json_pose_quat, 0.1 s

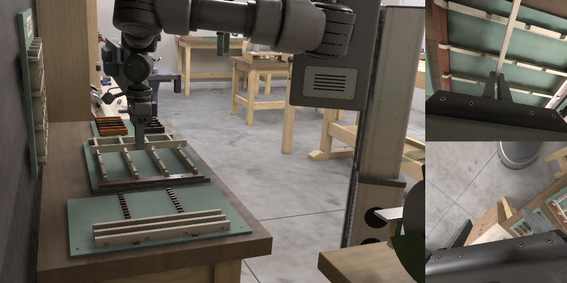R 400 -382 263, 0 0 -100, 0 100 0, 110. L 521 145 60, 0 0 -100, 51 -86 0, 7. Camera 101 1230 437, 19 -93 -30, -98 -21 4
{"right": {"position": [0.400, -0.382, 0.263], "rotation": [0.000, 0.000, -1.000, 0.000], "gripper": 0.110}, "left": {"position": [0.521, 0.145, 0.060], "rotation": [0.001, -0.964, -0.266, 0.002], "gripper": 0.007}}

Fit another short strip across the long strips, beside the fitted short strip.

{"right": {"position": [0.400, -0.382, 0.264], "rotation": [0.000, -0.001, -1.000, 0.000]}, "left": {"position": [0.547, 0.094, 0.061], "rotation": [-0.001, -0.964, -0.266, 0.000], "gripper": 0.000}}
